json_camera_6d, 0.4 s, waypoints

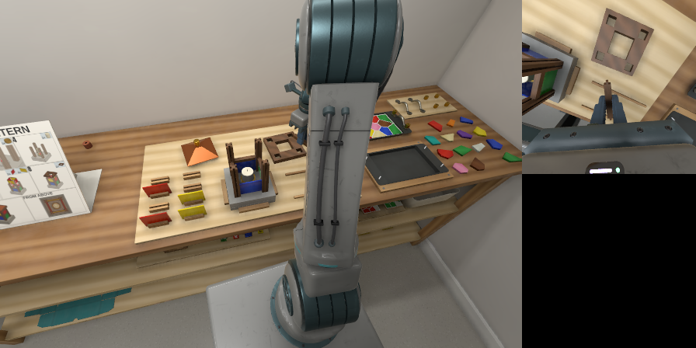R 135 -113 760, -3 61 79, 72 -53 44, 11. Camera 682, 0 -62 -78
{"arm": {"position": [0.135, -0.113, 0.760], "rotation": [-0.693, -0.581, 0.427, 0.720, -0.534, 0.442], "gripper": 0.011}}

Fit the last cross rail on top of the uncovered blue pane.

{"arm": {"position": [0.060, -0.088, 0.694], "rotation": [-0.942, -0.286, 0.175, 0.333, -0.728, 0.599], "gripper": 0.000}}
